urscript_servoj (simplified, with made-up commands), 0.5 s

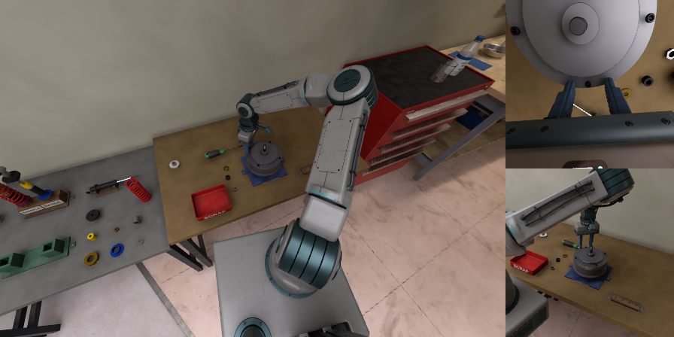R joints 39 62 61 103 -64 58 -5, 572 25 114, 0 1 -100, -81 58 1, 41. Torso joints 597. Base. Head -12 55. Camera -6 135 797, 55 -12 -82, -22 -98 0
servoj([0.6736, 1.0822, 1.0591, 1.8014, -1.1250, 1.0069, -0.0847])
rq_move(161)
set_torso([0.597])
set_base([0.000, 0.000, 0.0000])
set_head([-0.2173, 0.9683])

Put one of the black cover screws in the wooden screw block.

servoj([0.6723, 1.0852, 1.0574, 1.7928, -1.1231, 1.0106, -0.0928])
rq_move(254)
set_base([0.000, 0.000, -0.0003])
set_head([-0.2163, 0.9684])
